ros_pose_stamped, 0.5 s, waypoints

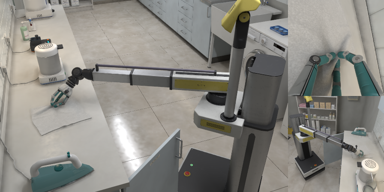R 982 426 898, 33 73 -61, 92 -8 39, 9, tips 0 -10 147, 12 7 147, -10 9 147. Camera -251 1560 1963, 39 -74 -55, -90 -44 -3
pose: {position: {x: 0.9816, y: 0.4256, z: 0.8978}, orientation: {x: -0.602, y: -0.663, z: -0.422, w: 0.137}}
gripper: {position: 0.0087}
thumb: {thumb_x: 0.0000, thumb_y: -0.0097, thumb_z: 0.1466}
index: {index_x: 0.0117, index_y: 0.0070, index_z: 0.1469}
middle: {middle_x: -0.0104, middle_y: 0.0091, middle_z: 0.1466}

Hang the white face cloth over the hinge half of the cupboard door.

pose: {position: {x: 0.9810, y: 0.4247, z: 0.8953}, orientation: {x: -0.604, y: -0.666, z: -0.417, w: 0.135}}
gripper: {position: 0.0000}
thumb: {thumb_x: 0.0000, thumb_y: -0.0072, thumb_z: 0.1463}
index: {index_x: 0.0029, index_y: 0.0015, index_z: 0.1472}
middle: {middle_x: -0.0094, middle_y: 0.0056, middle_z: 0.1468}
